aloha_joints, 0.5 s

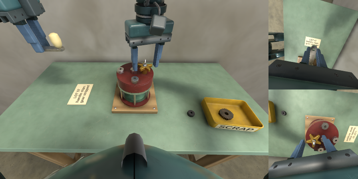R joints 131 18 -109 95 -52 84 51, 407 -36 166, 0 0 -100, -29 96 0, 59. L joints 127 52 -99 95 -65 108 -46, 428 275 216, 0 0 -100, 100 -2 0, 21. Torso joints 248. Base. Head 0 46. Camera 110 0 358, 70 0 -72, 0 -100 0
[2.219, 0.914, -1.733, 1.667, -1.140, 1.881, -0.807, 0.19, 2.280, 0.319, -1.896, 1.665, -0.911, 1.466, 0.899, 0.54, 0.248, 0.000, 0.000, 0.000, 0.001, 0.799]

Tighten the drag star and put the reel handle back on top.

[2.219, 0.914, -1.732, 1.666, -1.139, 1.882, -0.807, 0.00, 2.280, 0.318, -1.896, 1.665, -0.911, 1.466, 0.899, 0.31, 0.248, 0.000, 0.000, 0.000, 0.000, 0.797]
